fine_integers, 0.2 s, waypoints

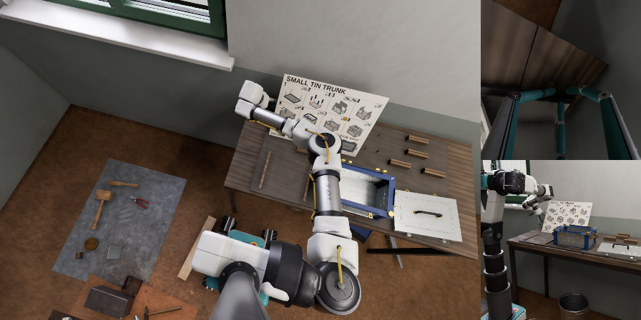R 729 76 32, 41 -23 -88, 90 -4 43, 27, tips 0 -20 200, 17 10 200, -17 10 199. Base. Camera 43 14 1054, 34 11 -93, 29 -96 0
72928,7618,3214,19721,17943,2137,2660,0,-1953,19963,1696,959,19952,-1712,1048,19941,0,0,0

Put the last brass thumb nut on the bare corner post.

70315,8236,3041,19750,17970,2087,2911,0,-2386,20062,1708,955,19948,-1682,1044,19934,-5,-4,-1
